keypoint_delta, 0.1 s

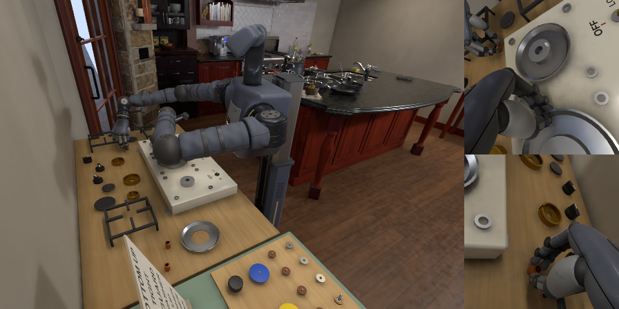R -528 619 1115, 0 100 -1, 1 -1 -100, 10, tips 15 32 124, 24 56 126, 6 56 126, -10 40 66, -22 39 60. L -287 579 990, 13 98 -13, 70 -18 -69, 0, tips 15 -40 124, 23 -52 125, 7 -53 125, -10 -42 56, -22 -42 51. Base. Camera 645, 3 50 87, 100 -5 0

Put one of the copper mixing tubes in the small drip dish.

R500500500500499490500500509t501504499i500497500m500499499r500500500l500500500 L499503501501500498502500497t501485495i498508497m499507497r499500501l501501501 B500500500
